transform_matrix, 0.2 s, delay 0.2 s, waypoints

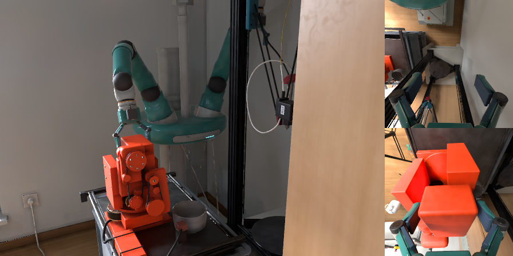R 602 -441 932, 37 1 -93, -2 100 0, 96. L 414 197 1243, 0 0 -100, 0 100 0, 96. Camera 1694 -723 1335, -87 40 -29, 43 90 -2
right matrix: -0.927 -0.020 0.375 0.602 -0.018 1.000 0.009 -0.441 -0.375 0.001 -0.927 0.932; gripper: 0.096
left matrix: -1.000 0.000 -0.001 0.414 0.000 1.000 0.000 0.197 0.001 0.000 -1.000 1.243; gripper: 0.096

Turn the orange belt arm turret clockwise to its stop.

right matrix: -0.927 -0.020 0.375 0.602 -0.018 1.000 0.008 -0.441 -0.375 0.001 -0.927 0.932; gripper: 0.057
left matrix: -1.000 0.000 -0.001 0.415 0.000 1.000 0.000 0.197 0.001 0.000 -1.000 1.243
